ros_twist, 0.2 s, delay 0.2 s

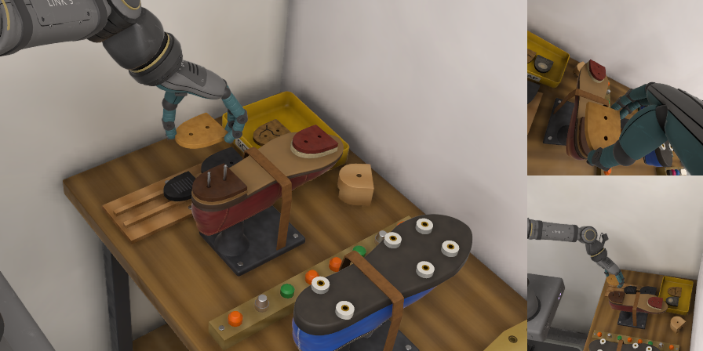R 436 112 217, 1 0 -100, 86 -52 0, 58, tips 13 4 104, 18 75 105, 3 74 105. Base. Camera -43 -575 914, 48 56 -68, 80 -60 6

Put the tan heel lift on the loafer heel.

twist: {linear: {x: 0.001, y: -0.005, z: 0.000}, angular: {x: 0.00, y: 0.00, z: 0.00}}
gripper: {position: 0.044}
thumb: {thumb_x: 0.000, thumb_y: 0.000, thumb_z: 0.000}
index: {index_x: 0.000, index_y: 0.000, index_z: 0.000}
middle: {middle_x: 0.000, middle_y: 0.000, middle_z: 0.000}
cmd_vel: {linear: {x: 0.000, y: 0.000}, angular: {z: 0.00}}
